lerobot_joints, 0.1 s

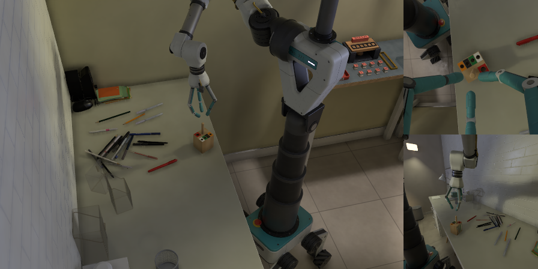R joints 69 111 -104 133 -100 57 -98, 178 -363 203, 0 16 -99, 50 -85 -14, 27, tips 0 -20 200, 17 10 200, -17 10 199. Torso joints 496. Base. Camera 1093 722 1554, -44 -53 -72, -77 64 0
{"j1.pos": 69.0, "j2.pos": 110.8, "j3.pos": -104.2, "j4.pos": 133.3, "j5.pos": -99.8, "j6.pos": 57.1, "j7.pos": -98.3, "grip.pos": 15, "thumb_x.pos": 0.0, "thumb_y.pos": -19.7, "thumb_z.pos": 199.8, "index_x.pos": 17.3, "index_y.pos": 10.2, "index_z.pos": 199.9, "middle_x.pos": -17.1, "middle_y.pos": 10.0, "middle_z.pos": 199.5, "t1.pos": 496.0, "forward.pos": 0.0, "left.pos": 0.0, "turn_left.pos": 0.0}

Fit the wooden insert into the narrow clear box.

{"j1.pos": 68.9, "j2.pos": 110.6, "j3.pos": -104.5, "j4.pos": 133.2, "j5.pos": -100.1, "j6.pos": 56.7, "j7.pos": -98.1, "grip.pos": 15, "thumb_x.pos": 0.0, "thumb_y.pos": -19.2, "thumb_z.pos": 199.8, "index_x.pos": 16.8, "index_y.pos": 9.8, "index_z.pos": 199.9, "middle_x.pos": -16.7, "middle_y.pos": 9.6, "middle_z.pos": 200.2, "t1.pos": 496.1, "forward.pos": -0.1, "left.pos": 0.1, "turn_left.pos": 0.0}
